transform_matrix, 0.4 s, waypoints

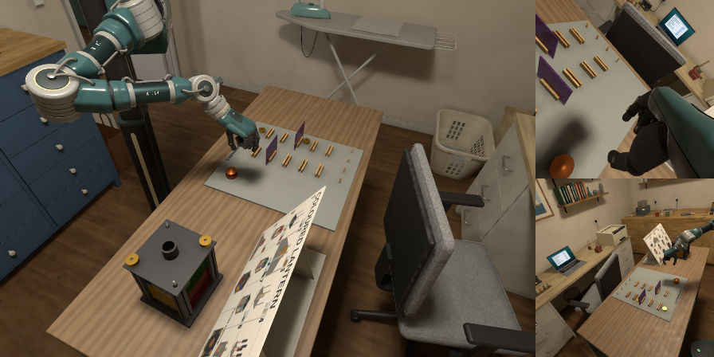R 324 -389 163, 0 -1 -100, 97 -26 1, 30, tips 15 16 124, 15 78 125, 6 43 74, -10 40 66, -22 39 60. Base. Camera 289 -1145 769, 10 71 -70, 99 -13 2
matrix: 0.256 0.967 0.004 0.324 0.967 -0.256 -0.007 -0.389 -0.006 0.005 -1.000 0.163; gripper: 0.030; thumb: 0.015 0.016 0.124; index: 0.015 0.078 0.125; middle: 0.006 0.043 0.074; ring: -0.010 0.040 0.066; little: -0.022 0.039 0.060
base: 0.000 0.000 0.000

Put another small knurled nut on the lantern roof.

matrix: -0.250 0.968 0.007 0.352 0.968 0.250 0.002 -0.306 0.000 0.007 -1.000 0.141; thumb: 0.014 0.016 0.125; little: -0.021 0.039 0.059
